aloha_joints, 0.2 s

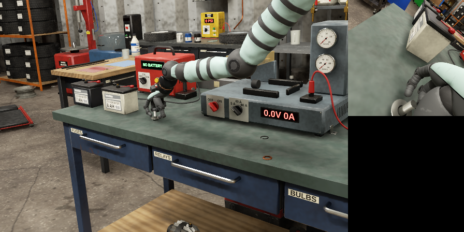R joints 0 34 54 11 -51 1, 678 -24 10, 0 0 -100, 98 -20 0, 25, tips 15 19 108, 23 74 110, 5 44 74, -11 40 65, -27 37 59. Torso joints 409. Base. Camera -453 1091 475, 65 -71 -28, -75 -66 -6
[0.003, 0.597, 0.941, 0.192, -0.895, 0.012, 0.26, 0.015, 0.019, 0.108, 0.023, 0.074, 0.110, 0.005, 0.044, 0.074, -0.011, 0.040, 0.065, -0.027, 0.037, 0.059, 0.409, 0.000, 0.000, 0.000]

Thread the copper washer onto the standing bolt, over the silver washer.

[0.000, 0.590, 1.009, 0.211, -0.955, -0.008, 0.26, 0.015, 0.019, 0.108, 0.023, 0.074, 0.109, 0.005, 0.044, 0.074, -0.011, 0.040, 0.065, -0.027, 0.037, 0.060, 0.409, 0.000, 0.000, 0.000]
